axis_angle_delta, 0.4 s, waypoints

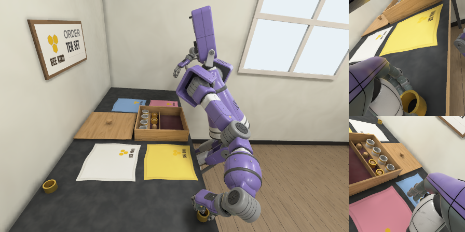R 365 -260 283, 0 0 -100, 53 85 0, 96, tips 15 -12 123, 21 106 124, 4 106 125, -13 107 122. L -157 588 39, 0 0 -100, -94 34 0, 37, tips 15 -20 124, 24 -73 125, 6 -72 125, -10 -41 59. Base. Camera -171 985 648, 36 -79 -49, -88 -46 10

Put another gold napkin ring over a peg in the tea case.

right position: 0.0 0.0 0.0; thumb: 0.0 0.0 0.0; index: 0.0 0.0 0.0; middle: 0.0 0.0 0.0; ring: 0.0 0.0 0.0
left position: 2.3 -1.0 5.3; rotation: -0.10 -0.94 -0.33 0.3; gripper: 2.4; thumb: 0.1 -1.7 -0.4; index: -0.1 0.9 -0.1; middle: 0.0 0.8 -0.2; ring: 0.0 -0.2 -0.3
base: 0.0 0.0 0.0
